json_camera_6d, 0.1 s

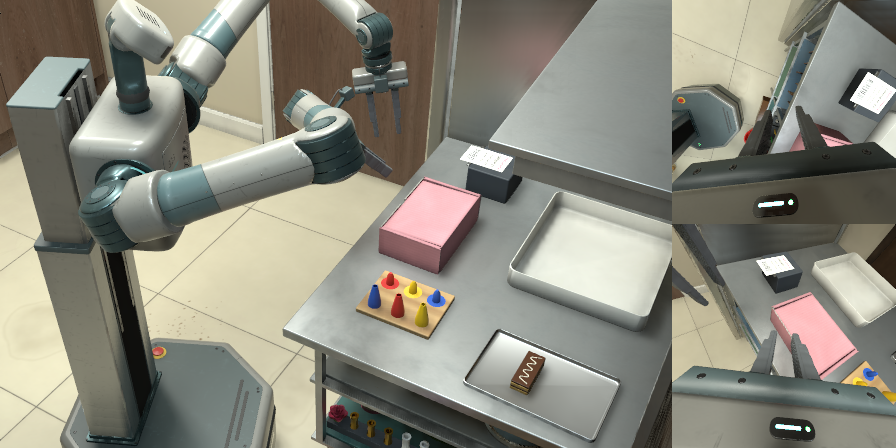R 106 -131 1845, 67 42 61, 37 51 -77, 27. L 128 -236 1995, 16 81 56, 99 -14 -7, 44. Base. Camera 2040, 0 -78 -62
{"right": {"position": [0.106, -0.131, 1.845], "rotation": [0.637, -0.747, -0.189, 0.373, 0.513, -0.773], "gripper": 0.027}, "left": {"position": [0.128, -0.236, 1.995], "rotation": [-0.022, -0.566, 0.824, 0.988, -0.140, -0.070], "gripper": 0.044}, "base": [0.000, 0.000, 0.000]}

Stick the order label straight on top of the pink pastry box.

{"right": {"position": [0.148, -0.119, 1.818], "rotation": [0.688, -0.722, 0.073, 0.551, 0.456, -0.699], "gripper": 0.027}, "left": {"position": [0.177, -0.243, 2.011], "rotation": [0.155, -0.535, 0.831, 0.912, -0.245, -0.329], "gripper": 0.044}, "base": [0.000, 0.000, 0.000]}
